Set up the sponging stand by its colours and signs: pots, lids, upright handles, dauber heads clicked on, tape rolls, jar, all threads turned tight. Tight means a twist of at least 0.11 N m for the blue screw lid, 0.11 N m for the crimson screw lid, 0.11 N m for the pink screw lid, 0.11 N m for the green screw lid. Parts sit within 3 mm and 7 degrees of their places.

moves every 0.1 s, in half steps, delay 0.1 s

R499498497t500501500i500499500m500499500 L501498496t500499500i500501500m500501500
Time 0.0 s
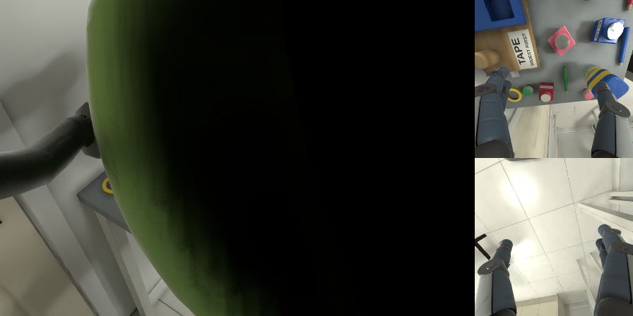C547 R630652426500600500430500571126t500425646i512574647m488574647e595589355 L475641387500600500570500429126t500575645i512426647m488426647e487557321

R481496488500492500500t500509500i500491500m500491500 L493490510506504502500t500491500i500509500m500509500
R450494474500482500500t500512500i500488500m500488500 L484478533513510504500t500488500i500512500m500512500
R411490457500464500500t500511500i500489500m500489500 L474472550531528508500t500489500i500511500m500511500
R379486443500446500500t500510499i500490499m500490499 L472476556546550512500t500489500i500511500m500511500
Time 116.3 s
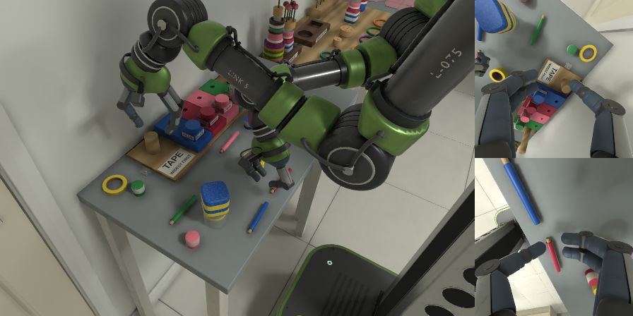C547 R518665376500600501419500558021t500481630i512518630m488519631e585586413 L456619381500600501400500507047t500533645i512468647m488468647e547593344

R487520421498462499500 L469458425497490501500
R495510456 L485474460
R501504484499492502500 L497488484
hold
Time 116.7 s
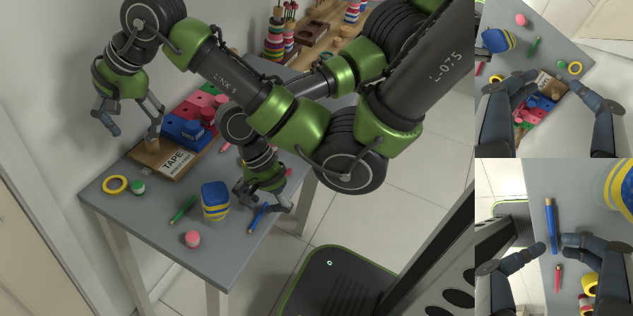C547 R517667368500600500412500548021t500481630i512518630m488519631e576579406 L453615374500600500400500503047t500533645i512468647m488468647e544593343

hold
hold
hold
hold
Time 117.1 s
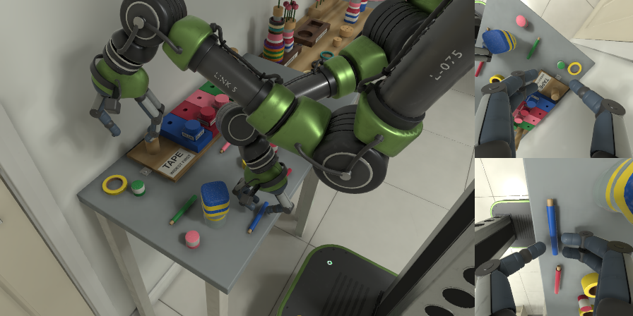C547 R517667368500600500412500547021t500481630i512518630m488519631e576580406 L453615374500600500400500503047t500533645i512468647m488468647e544593342

R502498501
L503498503
hold
hold
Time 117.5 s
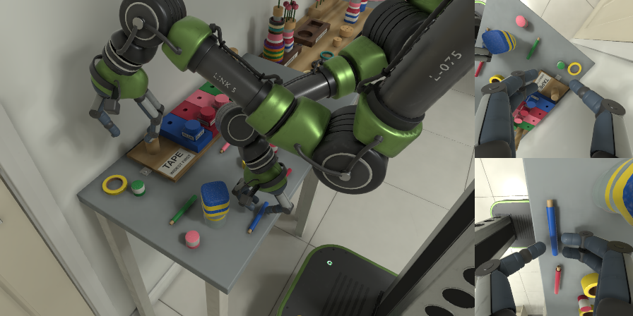C547 R517667368500600500412500548021t500481630i512518630m488519631e576580406 L453615374500600500400500503047t500533645i512468647m488468647e544593343

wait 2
Lt500502501i500498500m500498500
Lt500513504i500488503m500488503
Lt500527504i500474503m500474503
Lt500535500i500464500m500468501
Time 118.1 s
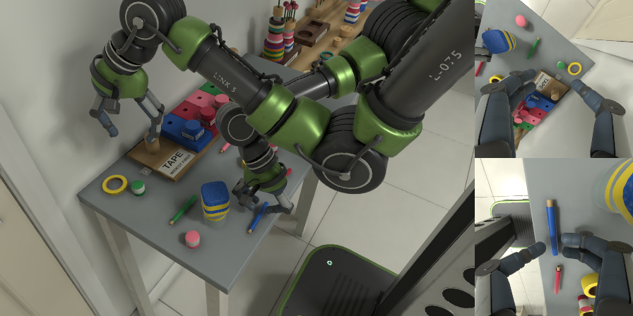C547 R517667368500600500412500548021t500481630i512518630m488519631e576580406 L453615374500600500400500503071t500545649i512457650m488456650e544593343

Lt500529497i500471498m500470497
Lt500518496i500481496
Li500492498
hold
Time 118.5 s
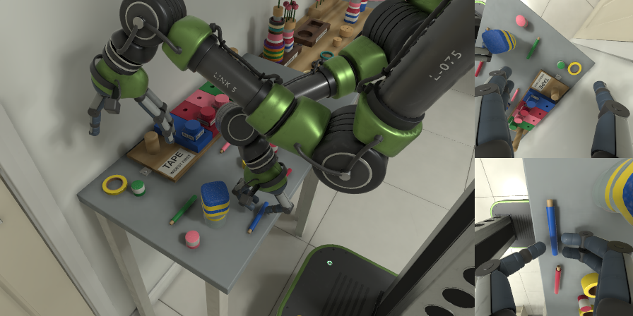C547 R517667368500600500412500548021t500481630i512518630m488519631e576580406 L453615374500600500400500503126t500574646i512427647m488428647e544593343

hold
R504518501 Lt500491500i500509500m500508500
R504536501498500499500 Lt500488500i500512500m500511500
R504544501 Lt500488500i500511500m500511500
R501538503 Lt500489499i500510499m500510499
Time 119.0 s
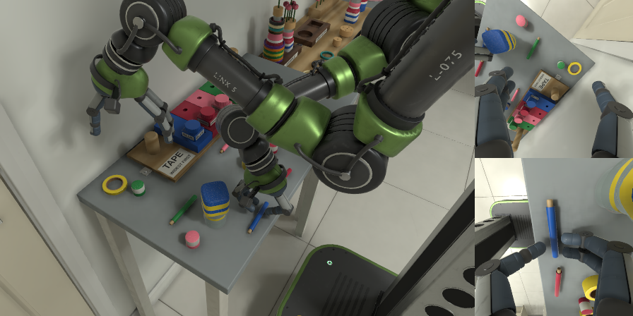C547 R517671368500600500412500548021t500481630i512518630m488519631e574577405 L453615374500600500400500503112t500565646i512436647m488436647e544593343

R504524501500500500500 Lt500489500i500510500m500510500
Lt500489500i500511500m500511500
Lt500488500i500511500m500511500
R503508503 Lt500488496i500511498m500511498
